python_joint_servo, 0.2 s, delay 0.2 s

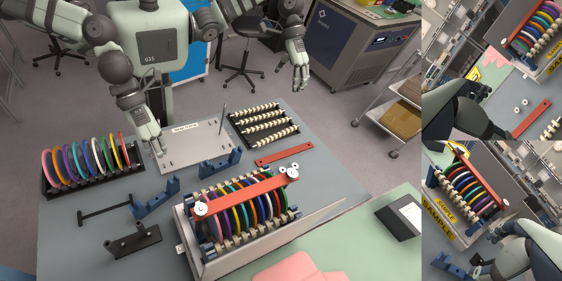R joints 141 31 54 105 51 -8 -20, 539 -124 273, -2 11 -99, 99 13 -1, 50, tips 13 7 105, 20 68 106, 5 71 105, -8 34 55. L joints 160 54 48 107 71 -14 -41, 481 310 338, 0 0 -100, -100 0 0, 81, tips 13 10 103, 18 -89 104, 3 -89 105, -11 -90 102. Torso joints 767. Base. Camera 900 -179 734, -54 32 -77, 41 91 9
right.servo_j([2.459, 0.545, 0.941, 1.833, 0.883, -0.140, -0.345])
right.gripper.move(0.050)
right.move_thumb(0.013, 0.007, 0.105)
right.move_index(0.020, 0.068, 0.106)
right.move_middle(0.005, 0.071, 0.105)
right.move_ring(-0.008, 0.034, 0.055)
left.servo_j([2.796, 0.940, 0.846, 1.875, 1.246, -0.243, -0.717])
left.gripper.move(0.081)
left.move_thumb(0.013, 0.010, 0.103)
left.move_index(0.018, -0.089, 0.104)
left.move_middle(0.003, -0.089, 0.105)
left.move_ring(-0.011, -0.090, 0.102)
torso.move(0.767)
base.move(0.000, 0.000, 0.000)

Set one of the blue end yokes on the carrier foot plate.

right.servo_j([2.194, 0.708, 0.866, 1.806, 0.610, -0.027, -0.614])
right.gripper.move(0.037)
right.move_thumb(0.013, 0.014, 0.105)
right.move_index(0.020, 0.064, 0.106)
right.move_middle(0.005, 0.064, 0.105)
right.move_ring(-0.008, 0.034, 0.056)
left.servo_j([2.746, 1.203, 0.718, 2.044, 1.175, -0.007, -0.808])
